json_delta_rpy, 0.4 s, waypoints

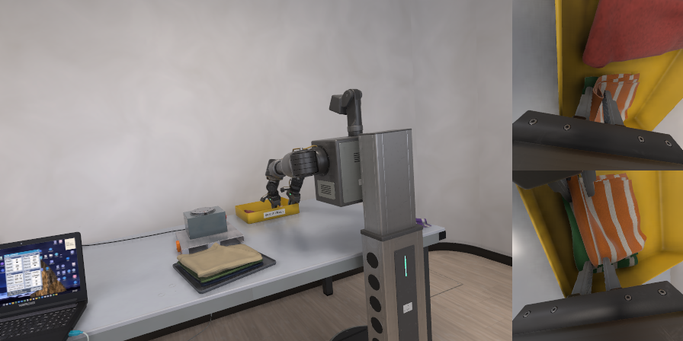R 765 -24 37, 41 12 -90, 91 -5 41, 20. L 772 92 36, 39 -14 -91, 91 -5 40, 20. Base. Camera -987 896 545, 92 -37 -12, -38 -92 -11

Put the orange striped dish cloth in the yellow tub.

{"right": {"position": {"x": -58.6, "y": 1.7, "z": 126.9}, "rotation": {"roll": 0.4, "pitch": 14.1, "yaw": 0.3}}, "left": {"position": {"x": -58.6, "y": 0.5, "z": 126.7}, "rotation": {"roll": 0.6, "pitch": 13.6, "yaw": 0.1}}}
